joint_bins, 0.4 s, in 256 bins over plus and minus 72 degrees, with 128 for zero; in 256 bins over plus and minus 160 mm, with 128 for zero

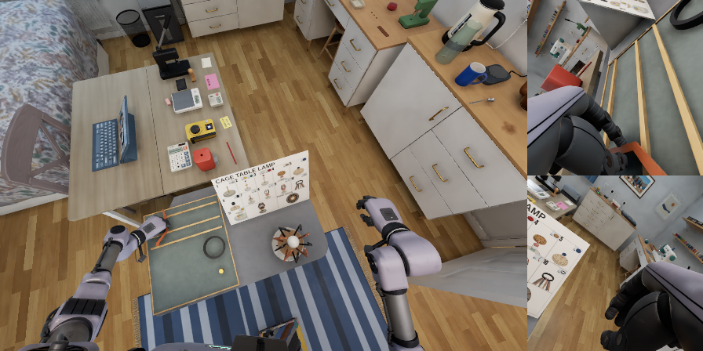R joints -25 23 137 12 -63 6, 372 -310 349, 18 -5 -98, 97 19 17, 13, tips 15 33 124, 22 61 125, 5 61 125, -11 40 66, -27 38 59. L joints -9 35 52 109 -40 -119, 296 486 27, 24 9 -97, -73 68 -12, 0, tips 13 -36 124, 21 -55 126, 5 -44 64, -12 -41 57, -27 -39 52. Torso joints 639. Base. Head 5 69. Camera 216 5 1006, 36 3 -93, 9 -100 0

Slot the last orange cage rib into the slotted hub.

123 157 130 179 152 126 40 128 128 128 128 128 128 128 128 128 128 128 128 128 128 128 114 138 159 116 127 166 0 129 128 128 128 128 128 128 127 127 128 128 128 128 127 127 128 128 128 128 128 128
